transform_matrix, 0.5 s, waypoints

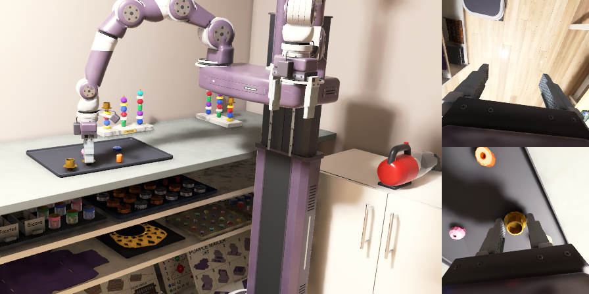R 457 -345 33, -1 0 -100, 44 90 0, 42. L 325 365 308, 0 0 -100, 0 100 0, 94. Base. Camera 1281 1111 534, -67 -69 -26, -72 69 5
right matrix: -0.897 0.441 -0.006 0.457 0.441 0.897 0.000 -0.345 0.006 -0.002 -1.000 0.033; gripper: 0.042
left matrix: -1.000 0.000 -0.002 0.325 0.000 1.000 -0.001 0.365 0.002 -0.001 -1.000 0.308; gripper: 0.094
base: 0.000 0.000 0.000

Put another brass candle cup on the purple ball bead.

right matrix: -0.897 0.441 -0.005 0.457 0.441 0.897 0.000 -0.345 0.005 -0.002 -1.000 0.036; gripper: 0.000
base: 0.001 0.000 0.000
